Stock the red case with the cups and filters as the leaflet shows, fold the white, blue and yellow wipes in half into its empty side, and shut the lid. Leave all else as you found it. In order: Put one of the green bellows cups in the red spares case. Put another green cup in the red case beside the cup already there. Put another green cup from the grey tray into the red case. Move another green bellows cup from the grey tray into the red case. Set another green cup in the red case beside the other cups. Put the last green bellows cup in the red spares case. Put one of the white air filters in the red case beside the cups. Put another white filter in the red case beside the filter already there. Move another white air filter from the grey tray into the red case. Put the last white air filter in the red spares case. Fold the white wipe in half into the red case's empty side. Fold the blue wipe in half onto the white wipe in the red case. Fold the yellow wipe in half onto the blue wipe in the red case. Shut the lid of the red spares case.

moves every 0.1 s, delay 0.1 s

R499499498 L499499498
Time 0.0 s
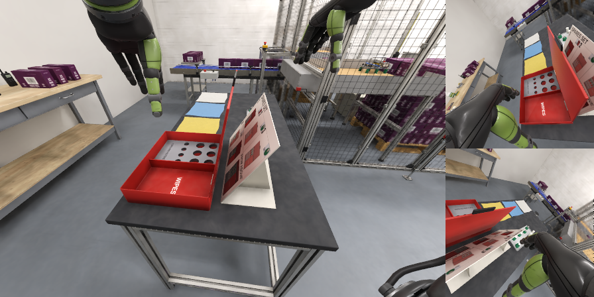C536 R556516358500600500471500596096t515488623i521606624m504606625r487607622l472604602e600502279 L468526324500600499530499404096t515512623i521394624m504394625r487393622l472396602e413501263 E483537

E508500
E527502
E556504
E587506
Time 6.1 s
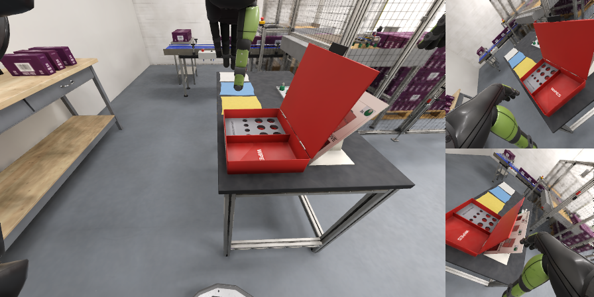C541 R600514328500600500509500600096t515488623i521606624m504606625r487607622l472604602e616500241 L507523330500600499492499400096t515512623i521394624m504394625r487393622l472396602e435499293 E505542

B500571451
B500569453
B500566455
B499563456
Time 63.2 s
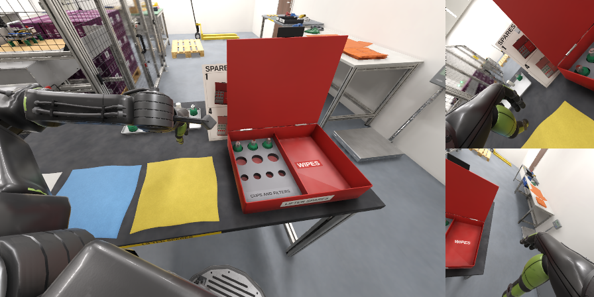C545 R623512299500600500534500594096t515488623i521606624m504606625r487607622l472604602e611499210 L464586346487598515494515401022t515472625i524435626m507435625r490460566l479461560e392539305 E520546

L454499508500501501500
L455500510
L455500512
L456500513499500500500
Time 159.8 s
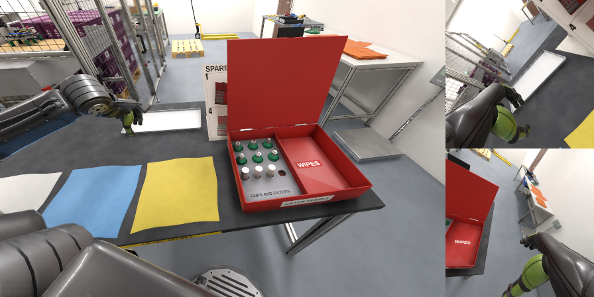C545 R623512299500600500534500594096t515488623i521606624m504606625r487607622l472604602e611499210 L422587359483598509502510400041t515481624i524426625m507425625r490460566l478461559e375555279 E520546

L466500531501497499500
L470502533501497499500
L473502536501497500500
L476503538501498500500
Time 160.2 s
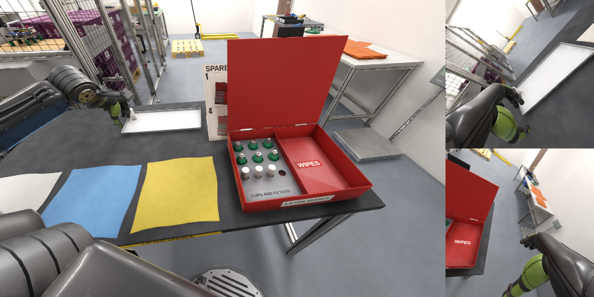C545 R623512299500600500534500594096t515488623i521606624m504606625r487607622l472604602e611499210 L407587372484598509506510401041t515481624i524426625m507425625r490460566l478461559e376555280 E520546

L478503541501498500500
L481504541501498499500
L483505542501498499500
L485506542501498500500
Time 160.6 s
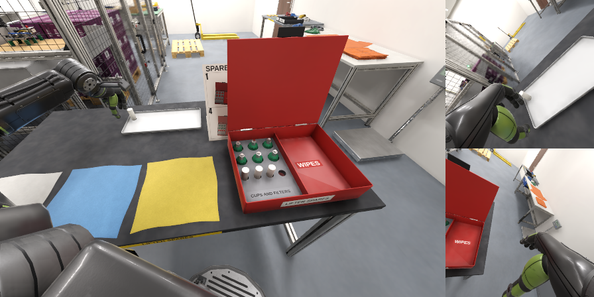C545 R623512299500600500534500594096t515488623i521606624m504606625r487607622l472604602e611499210 L396589389485598508510510401041t515481624i524426625m507425625r490460566l478461559e380547289 E520546

L487505541501498500500
L491505537
L494504531501499500500
L497503523
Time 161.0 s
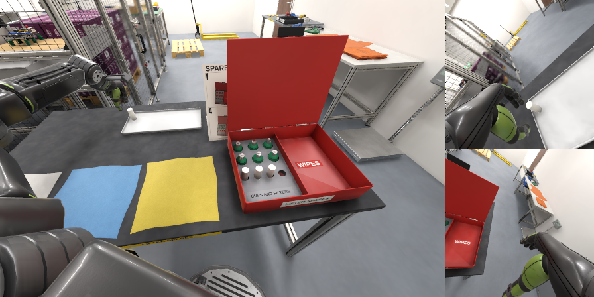C545 R623512299500600500534500594096t515488623i521606624m504606625r487607622l472604602e611499210 L389592407485599508512510401041t515481624i524426625m507425625r490460566l478461559e390542303 E520546

L499502517
L500500509
hold
hold
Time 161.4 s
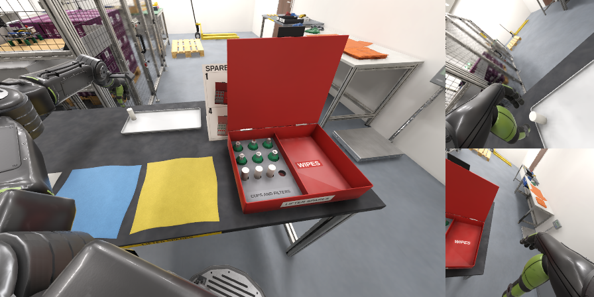C545 R623512299500600500534500594096t515488623i521606624m504606625r487607622l472604602e611499209 L388593414485598508513510401041t515481624i524426625m507425625r490460566l478461559e397542311 E520546

hold
hold
hold
L502499499
L502498498
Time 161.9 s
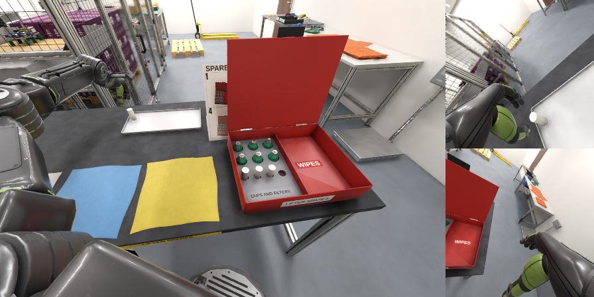C545 R623512299500600500534500594096t515488623i521606624m504606625r487607622l472604602e611499209 L388593415484598509513511401041t515481624i524426625m507425625r490460566l478461559e398542311 E520546

hold
hold
hold
L500505500i500499500m500499500
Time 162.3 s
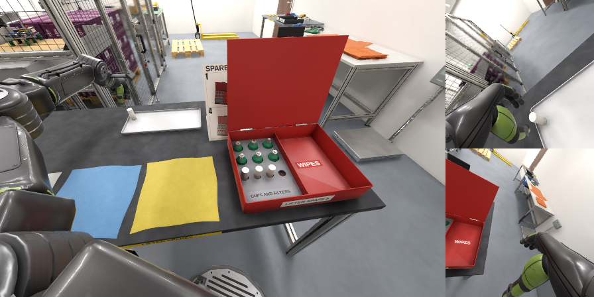C545 R623512299500600500534500594096t515488623i521606624m504606625r487607622l472604602e611499210 L388593414484598509513511401041t515481624i524426625m507425625r490460566l478461559e397542311 E520546

L500511501
L500515500
L501515500
L500515499
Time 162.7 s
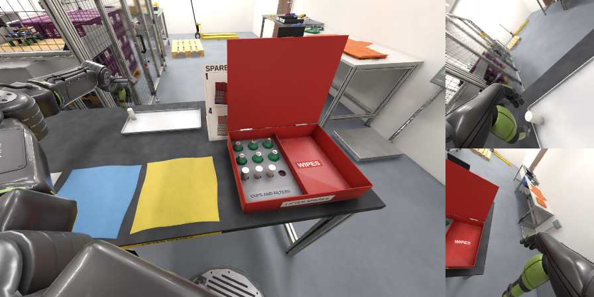C545 R623512299500600500534500594096t515488623i521606624m504606625r487607622l472604602e611499209 L388599415484598508513510401042t515481624i524425625m507424625r490460566l478461559e398544311 E520546

L500515499
L500513499500499499500
L501510499
L501505499500500500500
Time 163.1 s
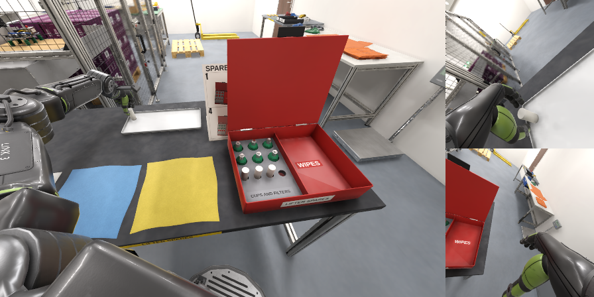C545 R623512299500600500534500594096t515488623i521606624m504606625r487607622l472604602e611499209 L388605415485599508514510401042t515481624i524425625m507424625r490460566l478461559e398547312 E520546

hold
hold
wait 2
Lt500496500i500505500m500505500
hold
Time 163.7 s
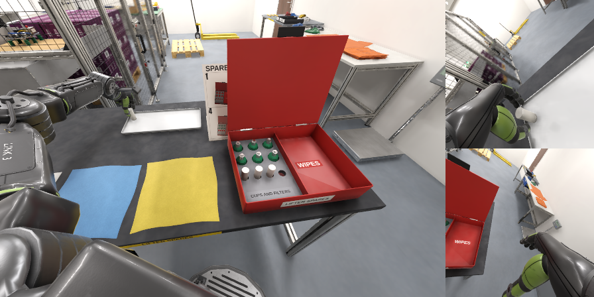C545 R623512299500600500534500594096t515488623i521606624m504606625r487607622l472604602e611499209 L388606415485599508513510401041t515481624i524425625m507424625r490460566l478461559e399547312 E520546

Lt500496500i500505500m500505500
Lt500497500i500505500m500505500
Lt500497500i500505500m500505500
Lt500497500i500505500m500505500
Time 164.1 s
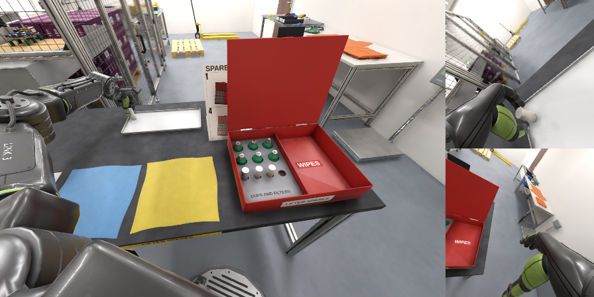C545 R623512299500600500534500594096t515488623i521606624m504606625r487607622l472604602e611499209 L388606415485599508513510401030t515477624i524432625m507431625r490460566l478461559e399547312 E520546

Lt500497500i500505500m500505500
Lt500497500i500505500m500505500
Lt500497500i500505500m500506500
Lt500502500i500505500m500506500
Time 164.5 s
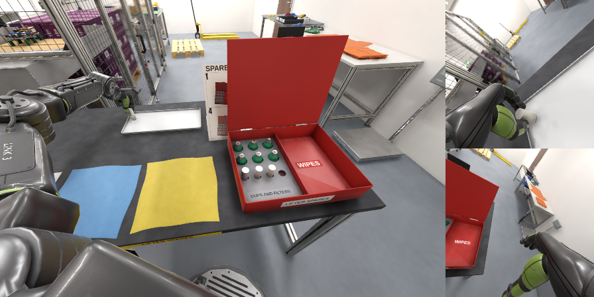C545 R623512299500600500534500594096t515488623i521606624m504606625r487607622l472604602e611499209 L388606415485599508513510401020t515473624i524438625m507438626r490460566l478461559e399547312 E520546

Li500506500m500503500
Lt500497500i500501500
Lt501489498i499501499m500502498r500500498l501500499
Lt502484496i499503498m499504497r500500497l501500497
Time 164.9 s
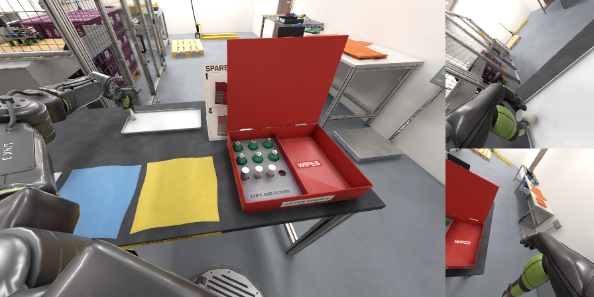C545 R623512299500600500534500594096t515488623i521606624m504606625r487607622l472604602e611499209 L388606415485599508513510401018t515475624i524442626m507441626r490460566l478461559e399547312 E520546

Lt501489497
Lt501490498i499506498m500506498r500500497l501500497
Lt500491498r500500497
Lm500506498r500500497l500500498
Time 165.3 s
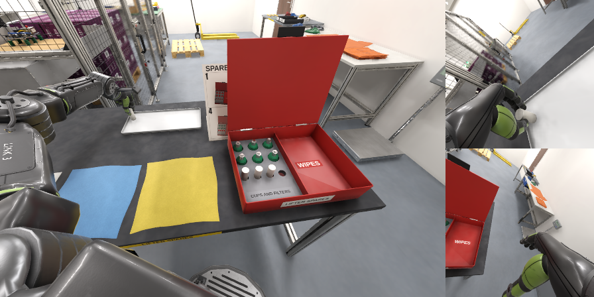C545 R623512299500600500534500594096t515488623i521606624m504606625r487607622l472604602e611499209 L388607415485599508513510401016t515472624i524441625m506440625r490460562l479461556e399547312 E520546

hold
L501497499t501489498r500500497l500500498
L501489499
L501480499r500499497l500499498
L500471498t501488497
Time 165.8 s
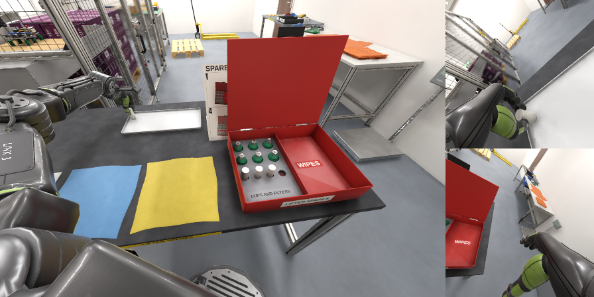C545 R623512299500600500534500594096t515488623i521606624m504606625r487607622l472604602e611499209 L388605415485599508513510401016t515472624i524441625m506441625r491460559l479460553e399547312 E520546

L501465495l500499499
L503464486r499499499l500499499
L506469475500501500500
L510477465i499506498m500506498r500498499l500499499
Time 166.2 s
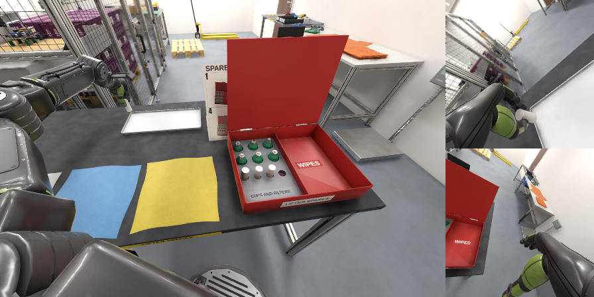C545 R623512299500600500534500594096t515488623i521606624m504606625r487607622l472604602e611499209 L388594414485599508513510401016t515472624i524441625m506441625r490459557l478459552e395542309 E520546

L513485458500502500500t501486496i499507498m500507497
L514491455t501485496r500498499
L515493455500502500500
L516494456m499508497
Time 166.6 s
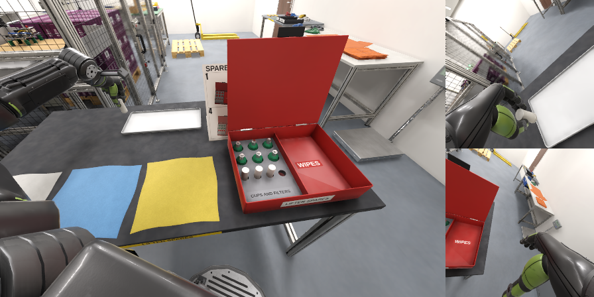C545 R623512299500600500534500594096t515488623i521606624m504606625r487607622l472604602e611499210 L394585396485598509511511401016t515472624i524441625m507441626r490457556l478458551e383545295 E520546

L517496455499502500500
L518496455
L519497457499502500500
L522497459499503500500
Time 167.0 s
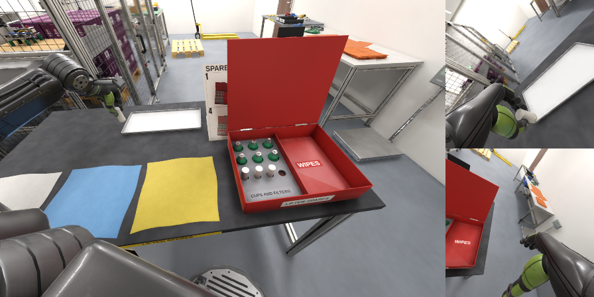C545 R623512299500600500534500594096t515488623i521606624m504606625r487607622l472604602e611499210 L401583378485598510508512401015t515472624i524442625m506441626r490457556l478458551e376553282 E520546

L526498460499503500500e497515485
L530499463499503500500
L535499467499503499500
L538500471498503499500
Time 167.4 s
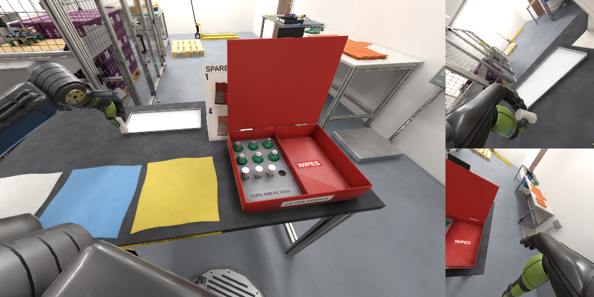C545 R623512299500600500534500594096t515488623i521606624m504606625r487607622l472604602e612499210 L412582361485598511504512401015t515472624i524442625m506441626r490457556l478458551e374559274 E520546

L540500474498503500500
L542500477499503500500
L543499479500503500500
L543499480499503500500
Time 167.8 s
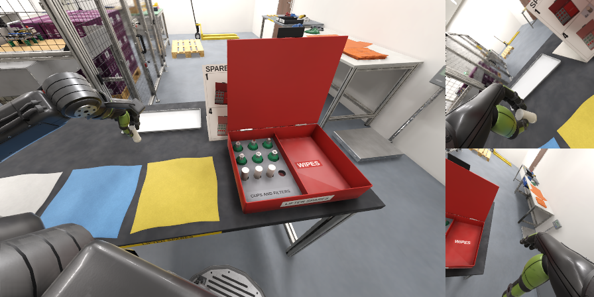C545 R623512299500600500534500594096t515488623i521606624m504606625r487607622l472604602e611499210 L429582349486598511500511401015t515472624i524442625m506441626r490457556l478458551e374556277 E520546

L544499482499503499500
L544499484500503499500
L545499484500503500500e523466535
L545499485499503500500
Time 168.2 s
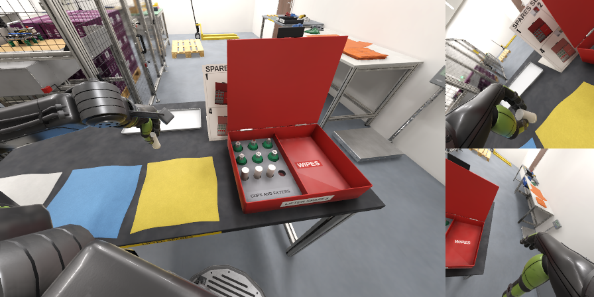C545 R623512299500600500534500594096t515488623i521606624m504606625r487607622l472604602e611499210 L447582341487598511496511401015t515472624i524442625m506441626r490457556l478458551e380546289 E520546

L545499487
L546500488500503499500
L546499488500503499500
L546499489500503499500e549472530
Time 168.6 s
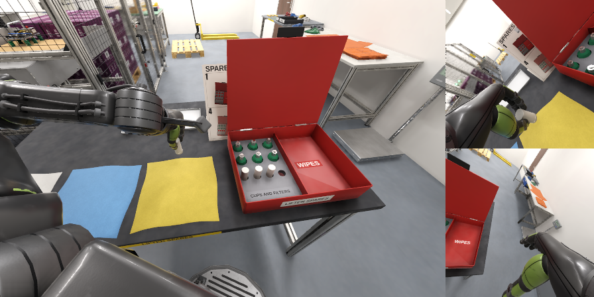C545 R623512299500600500534500594096t515488623i521606624m504606625r487607622l472604602e611499210 L467582336487598512492511401015t515472624i524442625m506441626r490457556l478458551e394531305 E520546

L546499490499503500500
L546499492499503500500
L546499493500503499500
L545499494500503499500e550488513
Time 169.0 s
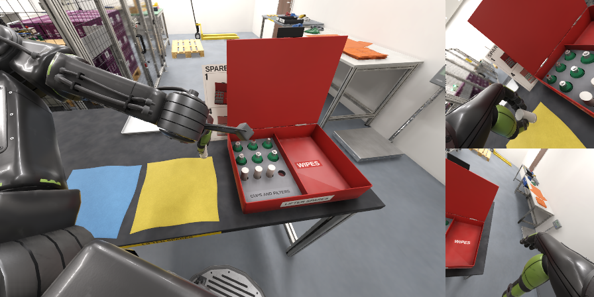C545 R623513299500600500534500594096t515488623i521606624m504606625r487607622l472604602e611499210 L487582332487598512488510401015t515472624i524442625m506441626r490457556l478458551e417521318 E520546

L545499494500503500500
L545499495500503500500
L545500496500503499500
L545501497500504499500
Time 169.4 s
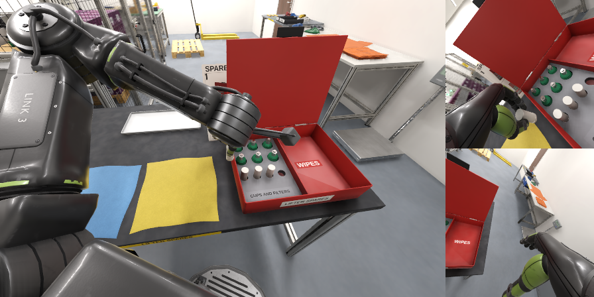C545 R623512299500600500534500594096t515488623i521606624m504606625r487607622l472604602e611499210 L507582330487598512484510402015t515472624i524442625m506441626r490457556l478458551e439517323 E520546

L545501498500504499500e543500500
L545501499500503499500e542500497
L545501499500503499500
L544503498500503499500
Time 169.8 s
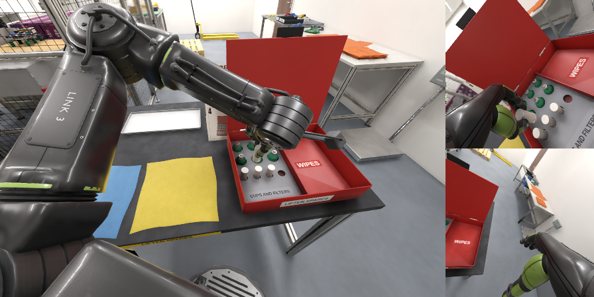C545 R623513299500600500534500594096t515488623i521606624m504606625r487607622l472604602e611499210 L528583329488598513480510403015t515472624i524442625m506441626r490457556l478458551e458517323 E520546

L543505499501503499500
L537513501
L529521502500501500500
L516527502e519515499
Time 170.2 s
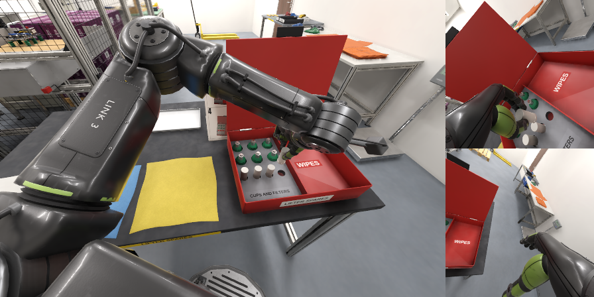C545 R623512299500600500534500594096t515488623i521606624m504606625r487607622l472604602e610499210 L546586330489598513476510403015t515472624i524442625m506441626r490457556l478458551e474522321 E520546

L505529502e511514501
L499524502
L498517501
L499508500
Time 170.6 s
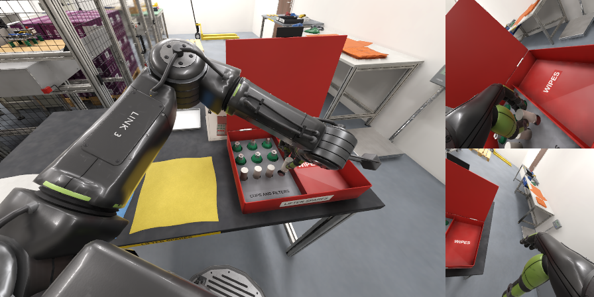C545 R622513299500600500534500594096t515488623i521606624m504606625r487607622l472604602e610499210 L551598331488598513476510404015t515472624i524442626m506441626r490457556l478458551e480528321 E520546

hold
hold
hold
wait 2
L498499500
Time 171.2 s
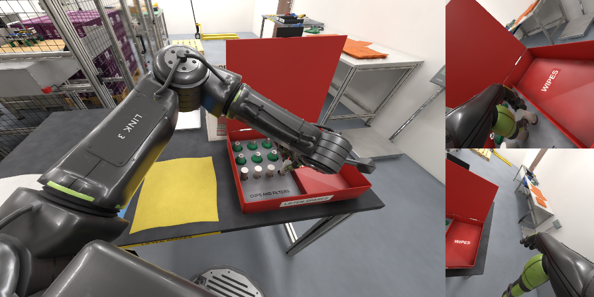C545 R623513299500600500534500594096t515488623i521606624m504606625r487607622l472604602e610499210 L551601331489598513476510404015t515472624i524442625m506441626r490457556l478458551e481530321 E520546

L497499500
L497499500
hold
hold
L498501501499500500500
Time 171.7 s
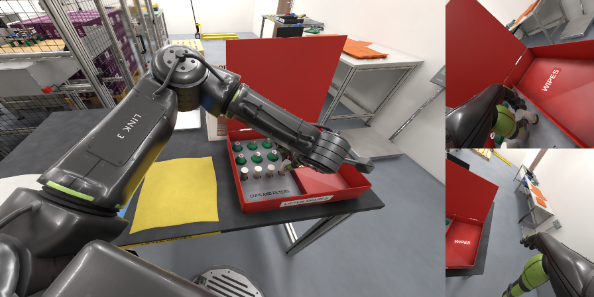C545 R623513299500600500534500594096t515488623i521606624m504606625r487607622l472604602e610499210 L550601331489598513476510404015t515472624i524442625m506441626r490457556l478458551e480530322 E520546

L498504503497500501500
L498506502
L499506500
L499507499
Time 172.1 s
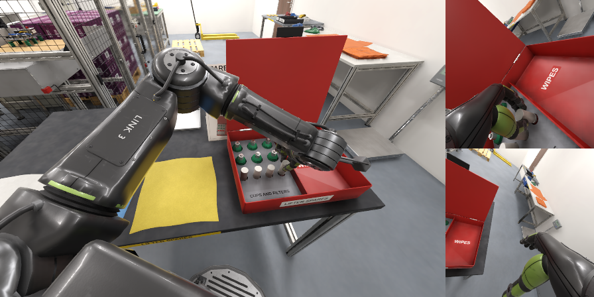C545 R623513299500600500534500594096t515488623i521606624m504606625r487607622l472604602e610499210 L550603332488599510475507403015t515472624i524442625m506441626r490457556l478458551e480531322 E520546

L499507499500500500500
L499506500
L499505500
L498503499
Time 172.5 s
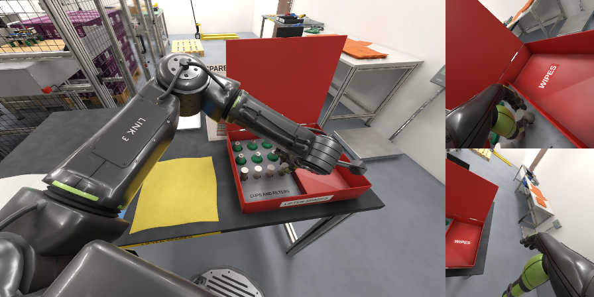C545 R623513299500600500534500594096t515488623i521606624m504606625r487607622l472604602e610499210 L550606332487599510475507403015t515472624i524442625m506441626r490457556l478458551e480533323 E520546

hold
hold
L499500500
Lt501489497i498506498m500505498
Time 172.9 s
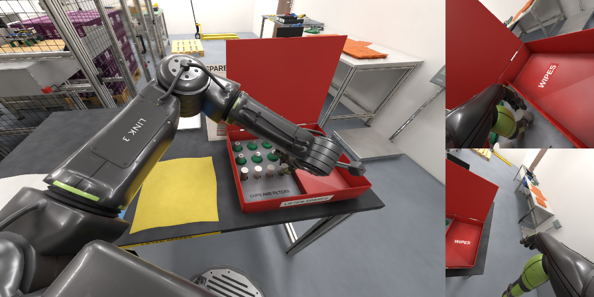C545 R623513299500600500534500594096t515488623i521606624m504606625r487607622l472604602e610499210 L550607332488599510475507403015t515472624i524442625m506441626r490457556l478458551e480534323 E520546

Lt500496499i499502499m500502499
Lt500501500i500499500m500499500
Lt500503500i501497500m500497500
Lt500505500i500495500m500495500
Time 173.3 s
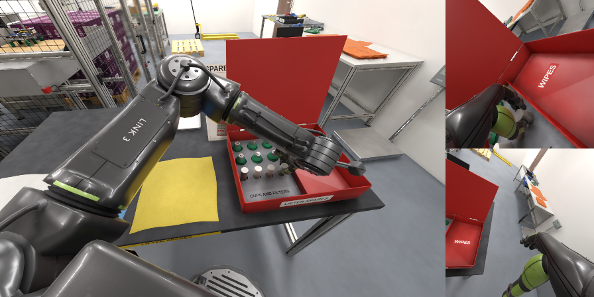C545 R623513299500600500534500594096t515488623i521606624m504606625r487607622l472604602e610499210 L550607332488599510475507403018t515473624i524440626m507439626r490457556l478458551e480534323 E520546

Lt500512500i500488499m500486499r500502504l500502504
Lt500508500i500487500l500501503
Lt500503500i500491500m500492500r500502507l501502506
Lt500498500r500500504l501500503
